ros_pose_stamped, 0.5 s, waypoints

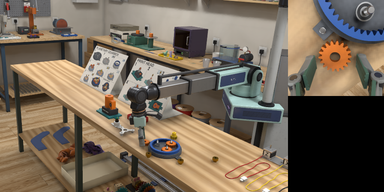R 610 547 19, -16 -1 -99, -6 100 0, 62. Base. Camera 504 1917 707, 8 -94 -32, -99 -10 5
pose: {position: {x: 0.6096, y: 0.5469, z: 0.0192}, orientation: {x: 0.031, y: -0.996, z: 0.004, w: 0.080}}
gripper: {position: 0.0621}
base: {forward: 0.0000, left: 0.0000, turn_left: 0.000}

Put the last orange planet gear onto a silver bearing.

pose: {position: {x: 0.6097, y: 0.5467, z: 0.0176}, orientation: {x: 0.036, y: -0.996, z: 0.004, w: 0.079}}
gripper: {position: 0.0221}
base: {forward: -0.0002, left: 0.0002, turn_left: 0.000}
